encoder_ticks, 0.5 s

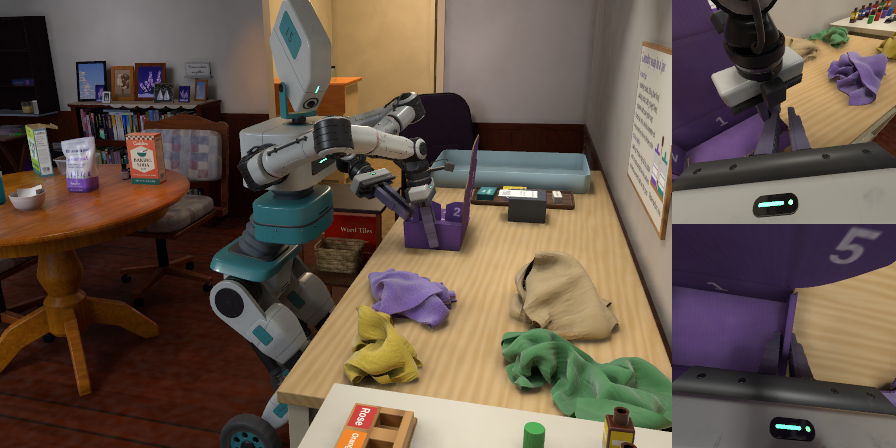R joints 116 27 -115 103 -83 68 70, 495 -100 23, 24 1 -97, 4 -100 0, 15. L joints 110 4 -105 130 -146 84 113, 420 -108 102, 80 -41 -45, -46 -89 0, 16. Torso joints 209. Base. Camera 793 -1705 609, -32 89 -31, 94 33 -3
3371,2356,741,3224,1107,2826,2845,15,3299,2092,848,3524,381,3000,3330,16,209,0,0,2048

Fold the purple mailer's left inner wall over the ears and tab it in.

3371,2356,740,3224,1106,2826,2846,5,3345,2305,898,3636,514,2919,3285,12,208,0,0,2048
